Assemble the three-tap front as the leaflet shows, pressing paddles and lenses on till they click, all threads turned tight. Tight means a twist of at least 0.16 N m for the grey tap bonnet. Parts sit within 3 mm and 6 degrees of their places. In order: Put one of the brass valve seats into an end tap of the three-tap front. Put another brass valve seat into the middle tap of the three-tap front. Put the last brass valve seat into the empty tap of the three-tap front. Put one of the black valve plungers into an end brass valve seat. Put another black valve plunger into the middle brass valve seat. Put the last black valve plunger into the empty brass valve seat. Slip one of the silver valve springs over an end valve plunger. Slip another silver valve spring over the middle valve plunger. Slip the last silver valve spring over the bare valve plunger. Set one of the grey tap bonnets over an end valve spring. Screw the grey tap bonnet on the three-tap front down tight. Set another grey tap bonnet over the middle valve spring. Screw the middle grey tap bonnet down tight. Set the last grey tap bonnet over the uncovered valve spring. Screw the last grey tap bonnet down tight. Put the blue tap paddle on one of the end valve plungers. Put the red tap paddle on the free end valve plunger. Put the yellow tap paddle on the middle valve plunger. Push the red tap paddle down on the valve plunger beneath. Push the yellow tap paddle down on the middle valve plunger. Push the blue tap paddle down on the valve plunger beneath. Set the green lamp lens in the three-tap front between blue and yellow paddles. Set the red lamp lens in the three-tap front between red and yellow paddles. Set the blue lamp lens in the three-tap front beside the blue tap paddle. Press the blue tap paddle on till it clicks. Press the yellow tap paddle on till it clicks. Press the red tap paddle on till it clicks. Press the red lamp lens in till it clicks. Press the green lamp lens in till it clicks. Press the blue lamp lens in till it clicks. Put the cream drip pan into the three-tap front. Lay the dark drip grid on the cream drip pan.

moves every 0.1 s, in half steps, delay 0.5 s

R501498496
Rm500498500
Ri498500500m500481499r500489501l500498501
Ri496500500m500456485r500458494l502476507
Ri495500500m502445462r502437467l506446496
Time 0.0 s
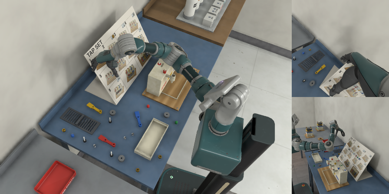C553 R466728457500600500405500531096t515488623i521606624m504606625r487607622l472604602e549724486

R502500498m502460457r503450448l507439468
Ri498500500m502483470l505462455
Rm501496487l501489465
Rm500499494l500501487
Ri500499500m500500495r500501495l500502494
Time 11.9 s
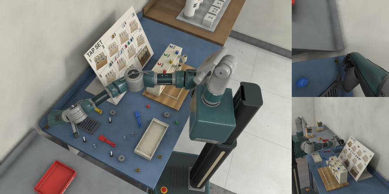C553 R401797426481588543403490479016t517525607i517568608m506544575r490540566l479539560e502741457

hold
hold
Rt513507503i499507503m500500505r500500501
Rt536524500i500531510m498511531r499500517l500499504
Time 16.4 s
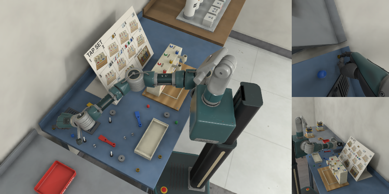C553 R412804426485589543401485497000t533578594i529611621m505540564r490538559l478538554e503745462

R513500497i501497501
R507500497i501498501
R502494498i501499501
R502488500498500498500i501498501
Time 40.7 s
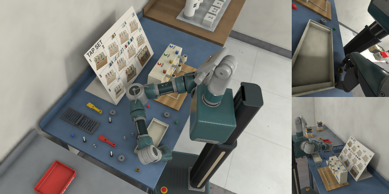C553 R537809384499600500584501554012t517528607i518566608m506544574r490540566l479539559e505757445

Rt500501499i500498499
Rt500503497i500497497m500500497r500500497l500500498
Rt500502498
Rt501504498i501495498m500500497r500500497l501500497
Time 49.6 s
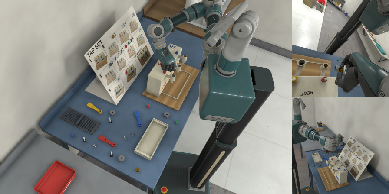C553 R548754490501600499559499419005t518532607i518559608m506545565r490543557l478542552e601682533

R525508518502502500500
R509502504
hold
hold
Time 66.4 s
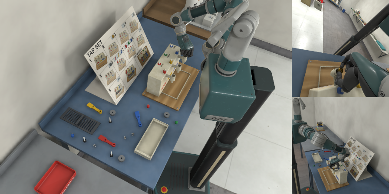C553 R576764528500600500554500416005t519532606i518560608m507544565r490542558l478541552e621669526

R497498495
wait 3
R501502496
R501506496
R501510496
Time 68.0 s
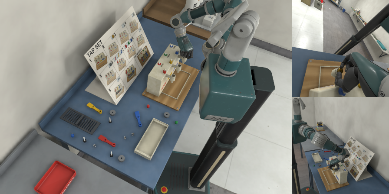C553 R577766527500600500554500416005t519532607i518560608m507544565r490542558l478541552e620669526

R496500499
R498500502
hold
R502500500
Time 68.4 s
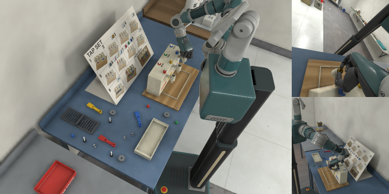C553 R576766527500600500554500416005t519532607i518560608m507544565r490542558l478541552e620670526

hold
R502500498t499502498i501495497
R503500497
R501500494
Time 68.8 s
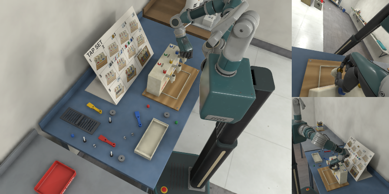C553 R576766527500600500554500416005t519532607i518560608m507544565r490542558l478541552e619670527

hold
hold
R498500498
Rt500502499i501496498
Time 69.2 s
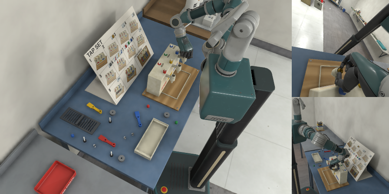C553 R576766528500600500554500416005t518532607i518560608m507544565r490542558l478541552e620670526

R498500500t500501500i500499500
Rt500499500i500501500
Rt500498500i500501500
Rt500497500i500502500
Rt500497500i500503500
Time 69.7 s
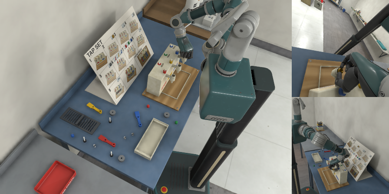C553 R576767527500600500554500416005t518532607i518560608m507544565r490542558l478541552e620670526

Rt500495500i499506500m500500502r500500501l500499501
Rt499496500i499506500m500499505r500500503l500499504
Rt499499500m500500506r500500504
Ri500501500m500500506r500500504l500500503
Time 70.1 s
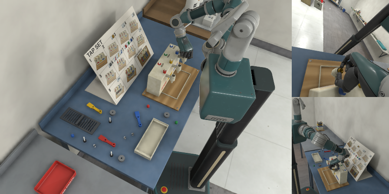C553 R576767527500600500554500416007t518530607i518561608m507544565r490542558l478541552e619670527

Rt500502500m500500504
Ri500499500m500500503r500500502l500500502
Rr500500502
hold
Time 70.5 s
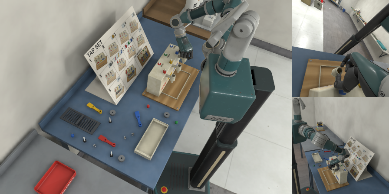C553 R576767527500600500554500416015t518525606i518567608m507543568r490542560l478540555e619670527

Rr500499501l501500501
R500496498t500502500i500497500r500498502l501499502
R499482496t500501500i500499500l501499501
R497466495t500503499i500496499m500500498r500500499l501499499
R490444490t500502500i500499500m499500500r501500500l501500500e523496489
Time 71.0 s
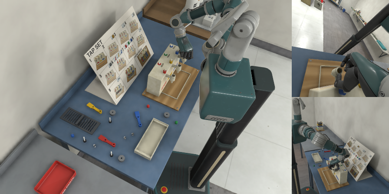C553 R576767527500600500554500416013t517527607i518567608m507543574r490542564l478540558e619670527

R482428480t500501499i500498499
R461430463t500500501i500499500r500500501l500500501
R441442445t500500499
R425466434t500503499i500497499m500500498r499500498l500500498
R420488428t500501500i500499500m500500501r499500500l501500500
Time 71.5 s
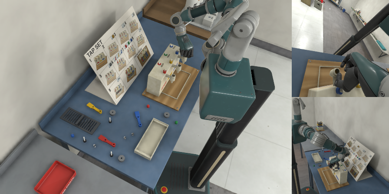C553 R576762527501600500554500416009t518530606i518564607m507543573r490540565l479539559e621669526

R420508427t500503499i500498499m500500499r500500499l500500499
R420520427t500499501i500501501m500500502r500500501l500500501
R422528429t500499501
R424532429r500500501
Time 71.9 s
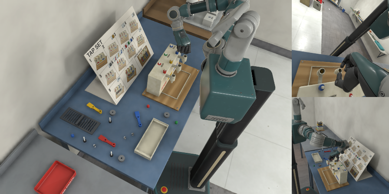C553 R566748518500600501554500416008t518530606i518563607m506543574r490540566l479539559e623669525

R426536430
R426538430
R425538432
R426538430
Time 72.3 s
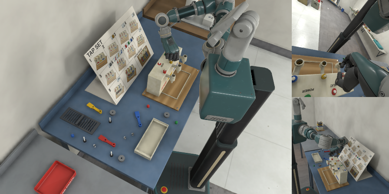C553 R547751502501600500554500416006t518532606i518563608m506543574r490540565l479539559e605678532

R428538430
R428538430e410542482
R428538430
R427538432502500502500
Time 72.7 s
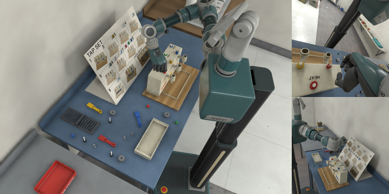C553 R533758489501600500554500416007t518531607i518563608m506543574r490540566l479539559e590687535

R427538432
R428538430
R428538430
R430538431
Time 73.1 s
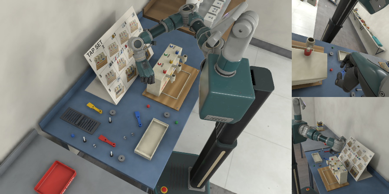C553 R517767475501600500554499416007t518531607i518563608m506543574r490540566l479539559e570698532

R429540433
R427540432e428528430
R428540430e429524424
R429538433
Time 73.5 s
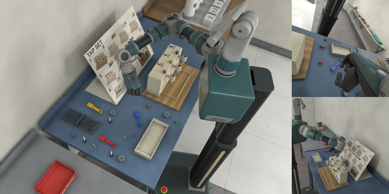C553 R501775461501600501554500416007t518531607i518563608m506543574r490540566l479539559e551707524

R438538441
R448532449
R467526466
R482518480
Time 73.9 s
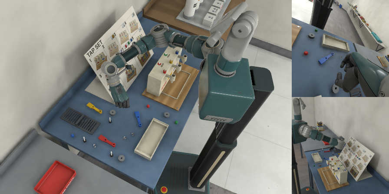C553 R483785445501600500553500416007t518531607i518563608m506543574r490540566l479539559e530716506

R494510490
R499502496
hold
hold
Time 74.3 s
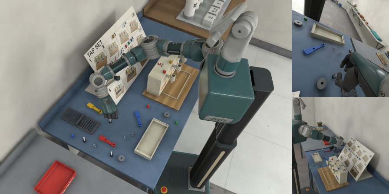C553 R471792435501600500554500416007t518531607i518563608m506543574r490540566l479539559e521720491

hold
hold
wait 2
R500510500
R497522503
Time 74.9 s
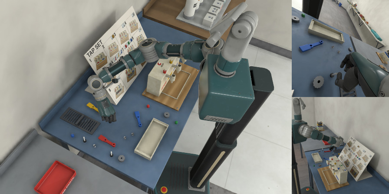C553 R470794434500600500553500416007t518531607i518563608m506543574r490540566l479539559e520721489

R498528502
R498526500
R500520498
R502514498
R503508497
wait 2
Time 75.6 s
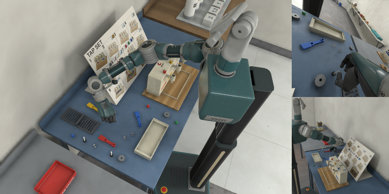C553 R469798434501600500553500415007t518531607i518563608m506543574r490540566l479539559e520723487

Rt500503500i500497500
Rt500505500i500495500
Ri500495500
Ri501495500
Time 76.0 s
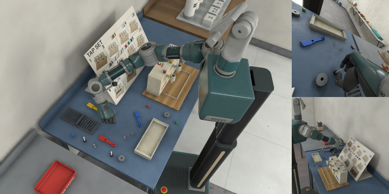C553 R469801434500600500553500415007t518531607i518563608m506543574r490540566l479539559e520724485

Ri501495500
Rt500501500i501495500
Rt500502500i500495500
Rt500499499i500499499
Rt500501498i500498498m500500498r500500498l500500498
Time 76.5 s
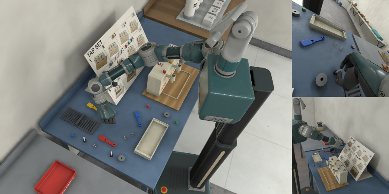C553 R469801434500600500553500416000t518536607i518559608m506543574r490540566l479539559e520724485

Rm500500497r500500497
Rt501504499i501497499m500500497r500500497l501500497
Rm500500497r500500497
Rm500500497r500500497l501501498
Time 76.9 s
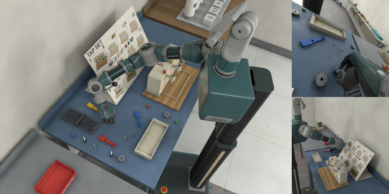C553 R469801434500600500553500416000t517536607i519554609m506543574r490540566l479539559e520724485

Ri500497498m500500497l500501498
Rt500502499m500500497r500501498
R502498498m500501498l500501498
R508490500
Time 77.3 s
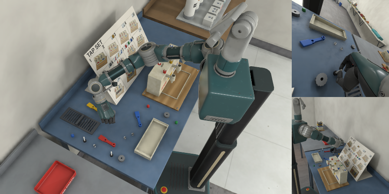C553 R469801434500600500553500416000t517536606i519554608m506543572r490540563l478539557e520724485

R516480502
R537468508e516480547
R559462513
R580458518
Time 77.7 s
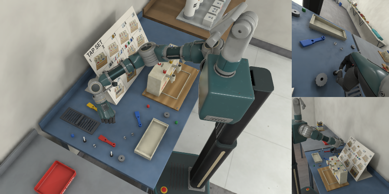C553 R469801434500600500553500416000t518537606i519554608m506543568r490540560l479540555e520724485

R596456520
R604456522
R606458520
R604460522e565470566
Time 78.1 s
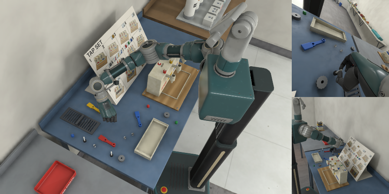C553 R474796436500600501554500416000t518537606i519554608m506544567r490541560l479541553e524721495

R603462523
R602460527
R601458533
R595456540
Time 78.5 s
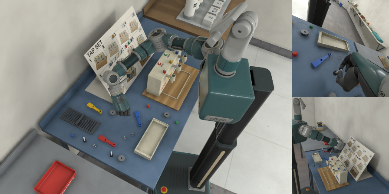C553 R491788440500600501553501415000t518537606i519554608m506544567r490541560l479541553e534718508

R592456546
R588454553
R581450559
R571448567
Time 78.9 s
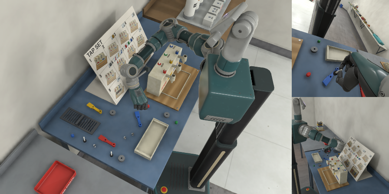C553 R513780445500600501553501415000t518537606i519554608m506544567r490541560l479541553e549711521

R563448574
R556448580
R551448583
R543454573
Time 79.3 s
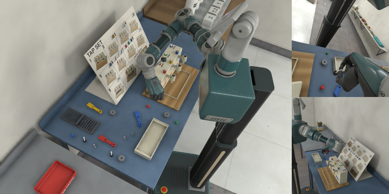C553 R533771455500600500553501415000t518537606i519554608m506544567r490541560l479541553e569701531

R535464561
R525478543e552478487
R516490528e533488491
R508496512
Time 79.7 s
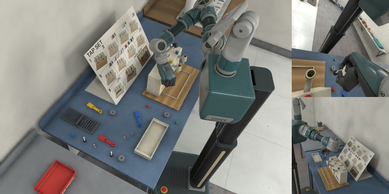C553 R547759471500600500553500415000t518537606i519554608m506544567r490541560l479541553e592686534

R503500503
hold
hold
hold
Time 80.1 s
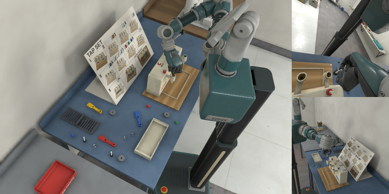C553 R555752485500600500554500416000t518537606i519554608m506544567r490541560l479541553e608677532

hold
R500508498
R500516498
R500520498
R500520498
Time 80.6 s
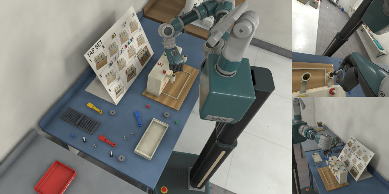C553 R556751487500600501554500416000t518537606i519554608m506544567r490541560l479541553e609676531

R500520498
R500520498
R500520498
R500520498
R500520498
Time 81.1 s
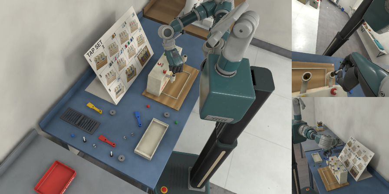C553 R556754487500600501554500416000t518537606i519554608m506544567r490541560l479541553e608676531

R502518498
R503514497
R501512496i500498499r500501499
Rt500501500i500499500r500501500
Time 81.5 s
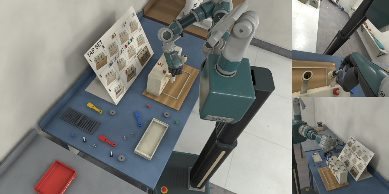C553 R556759487500600501554500416000t518537606i519554608m506544567r490541560l479541553e606678532

Rt500499500i500501500r500500501
Rt500498500i500501500r500499501
Rt500498500i500502500
Rt500497500i500503500
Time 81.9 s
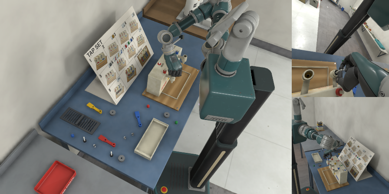C553 R556763487500600501554500416000t518537606i519554608m506544567r490541560l479541553e605678532

Rt500494501i499507499m500500501r500500501l500500501
Rt500496500i499507499m500499503r500500502l500498503
Rm500499505r500500504
Rm500500505r500500504l501499503
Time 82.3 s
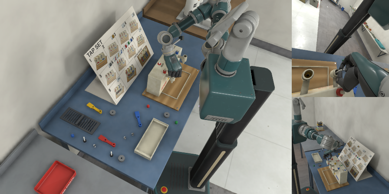C553 R556763487500600501554500416000t517535606i519555608m506544567r490541560l479541553e604678533

Rm500500502r500500502l501499502
Rm500500502r500500502l500500502
Rm500500502l500500502
hold
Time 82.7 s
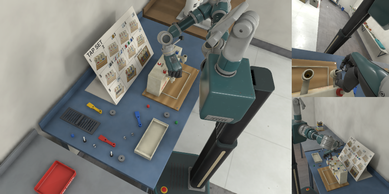C553 R556763487500600501554500416007t517530607i518561607m506544568r490541561l478540554e604678533

hold
R494490490t500502500i500499500
R484482478t500503499i500497499m500500498r500500498l500501498
R469486456t500501500i500499500m500501500r500499500l500500501
R455496436r500500501l500500501
R442506423m500500502
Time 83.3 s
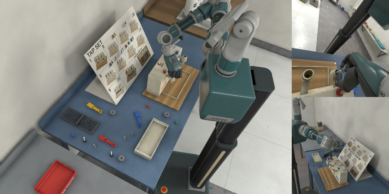C553 R556763487500600501554500416008t517530606i518563607m506543574r490541566l479539559e604678533

R437512418m500500501
R437518416
R439522416
R441524417e402550480
